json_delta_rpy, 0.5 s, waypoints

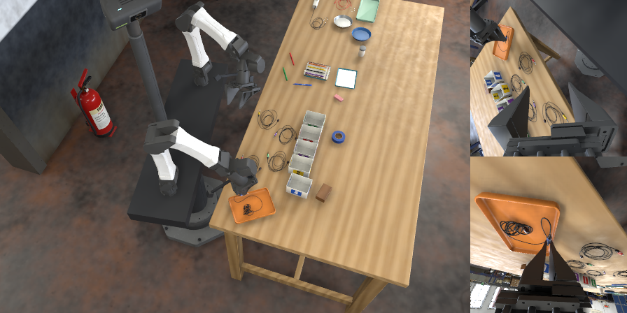R 365 -268 40, 44 15 -89, -44 89 -7, 6. L 267 80 167, 5 -56 -82, -75 52 -40, 75. Camera 541 -1050 1580, -13 52 -84, 98 18 -4

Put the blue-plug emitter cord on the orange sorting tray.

{"right": {"position": {"x": 17.1, "y": -2.8, "z": -19.1}, "rotation": {"roll": 0.5, "pitch": 0.3, "yaw": -6.0}, "grip": 0.02}, "left": {"position": {"x": -0.1, "y": -0.1, "z": 0.0}}}
